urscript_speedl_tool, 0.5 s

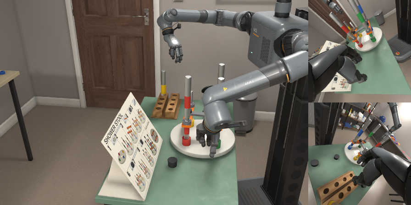R 105 605 1694, 1 100 0, 38 -1 -93, 44, tips 17 16 123, 26 77 125, 6 77 124, -13 40 66. L 182 684 951, 0 100 0, 16 0 -99, 49, tips 17 -14 124, 26 -79 125, 6 -80 124, -13 -41 67. Base. Camera 916, -1 46 89, 100 3 0

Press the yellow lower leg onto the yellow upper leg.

speedl(in_tool([-0.043, -0.178, 0.096, 0.01, -0.01, 0.41]), a=5) # right
rq_move(136) # right
set_thumb([0.000, 0.000, 0.000]) # right
set_index([0.000, 0.000, 0.000]) # right
set_middle([0.000, 0.000, 0.000]) # right
set_ring([0.000, 0.000, 0.000]) # right
speedl(in_tool([0.000, 0.000, 0.000, 0.00, 0.00, 0.00]), a=5) # left
rq_move(126) # left
set_thumb([0.000, 0.000, 0.000]) # left
set_index([0.000, 0.000, 0.000]) # left
set_middle([0.000, 0.000, 0.000]) # left
set_ring([0.000, 0.000, 0.000]) # left
set_base([0.000, 0.000, 0.000])
